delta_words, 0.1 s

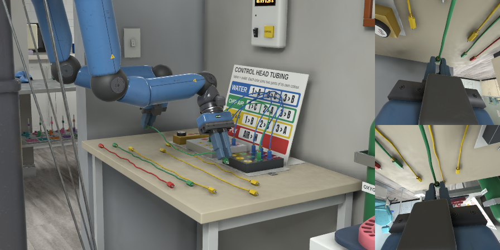R 107 378 1473, 25 85 -46, 89 0 46, 14. L -148 378 1921, -27 85 45, -86 0 -52, 14. Base. Camera 466, 0 20 98, 100 -1 0

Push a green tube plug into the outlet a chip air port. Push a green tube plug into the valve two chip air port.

R right 14 up 24 away 6 tipaway 8 cw 3 tipleft 4 close 14 L right 16 up 24 away 2 tipnear 8 ccw 3 tipright 5 close 13 B500500500
